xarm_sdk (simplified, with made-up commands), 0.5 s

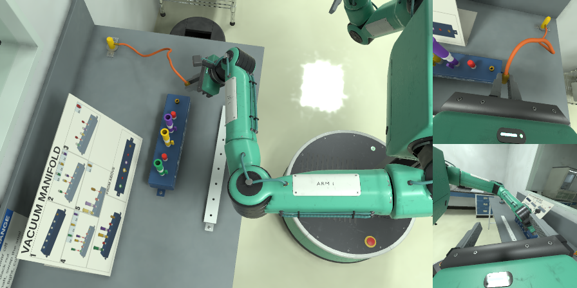R 370 -246 334, 28 96 -7, 91 -24 33, 110. L 684 -54 104, 68 1 -74, 0 -100 -1, 14. Base. Camera 505 548 1217, 6 -36 -93, -99 -16 0
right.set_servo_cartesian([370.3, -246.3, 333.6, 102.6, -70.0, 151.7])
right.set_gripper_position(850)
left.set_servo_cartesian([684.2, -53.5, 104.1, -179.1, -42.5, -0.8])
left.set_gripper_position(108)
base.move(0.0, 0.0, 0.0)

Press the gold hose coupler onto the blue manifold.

right.set_servo_cartesian([370.4, -246.5, 333.5, 102.8, -69.9, 151.5])
left.set_servo_cartesian([709.7, -20.4, 107.3, -179.2, -59.1, -0.4])
left.set_gripper_position(0)
base.move(-0.1, 0.0, 0.0)
